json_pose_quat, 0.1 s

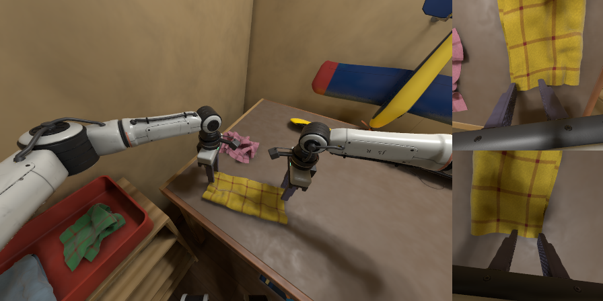R 437 -215 809, 1 0 -100, 97 -25 1, 40. L 514 52 809, 0 0 -100, -97 26 0, 43. Base. Head 0 45. Camera 152 0 1306, 71 0 -71, 0 -100 0
{"right": {"position": [0.437, -0.215, 0.809], "rotation": [0.002, 0.790, 0.612, 0.003], "gripper": 0.040}, "left": {"position": [0.514, 0.052, 0.809], "rotation": [0.002, -0.610, 0.792, 0.000], "gripper": 0.043}, "base": [0.000, 0.000, 0.000], "head": [0.002, 0.786]}

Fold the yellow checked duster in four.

{"right": {"position": [0.437, -0.215, 0.837]}, "left": {"position": [0.513, 0.052, 0.836], "rotation": [0.002, -0.612, 0.791, 0.001], "gripper": 0.045}, "head": [0.005, 0.785]}
